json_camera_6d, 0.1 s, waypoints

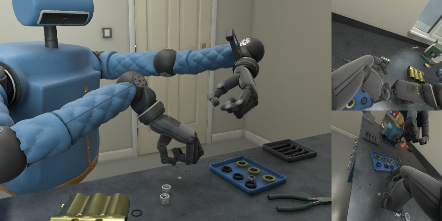R 36 132 738, 3 96 27, 98 2 -19, 8, tips 17 29 108, 26 64 109, 6 44 75, -13 40 67. L 121 -4 712, -77 63 -12, -47 -42 78, 11, tips 17 -27 107, 26 -65 109, 6 -43 75, -13 -40 67. Camera 365, 0 -96 -27
{"right": {"position": [0.036, 0.132, 0.738], "rotation": [0.184, -0.275, 0.944, 0.982, 0.020, -0.186], "gripper": 0.008, "thumb": [0.017, 0.029, 0.108], "index": [0.026, 0.064, 0.109], "middle": [0.006, 0.044, 0.075], "ring": [-0.013, 0.040, 0.067]}, "left": {"position": [0.121, -0.004, 0.712], "rotation": [-0.440, -0.650, -0.620, -0.466, -0.424, 0.776], "gripper": 0.011, "thumb": [0.017, -0.027, 0.107], "index": [0.026, -0.065, 0.109], "middle": [0.006, -0.043, 0.075], "ring": [-0.013, -0.040, 0.067]}}

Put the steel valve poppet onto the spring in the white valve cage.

{"right": {"position": [0.036, 0.137, 0.740], "rotation": [0.183, -0.276, 0.944, 0.983, 0.019, -0.185], "gripper": 0.009, "thumb": [0.017, 0.029, 0.108], "index": [0.025, 0.064, 0.109], "middle": [0.006, 0.044, 0.075], "ring": [-0.013, 0.040, 0.066]}, "left": {"position": [0.121, -0.004, 0.712], "rotation": [-0.445, -0.646, -0.621, -0.468, -0.423, 0.776], "gripper": 0.011, "thumb": [0.017, -0.027, 0.107], "index": [0.026, -0.065, 0.109], "middle": [0.006, -0.044, 0.074], "ring": [-0.013, -0.040, 0.067]}}
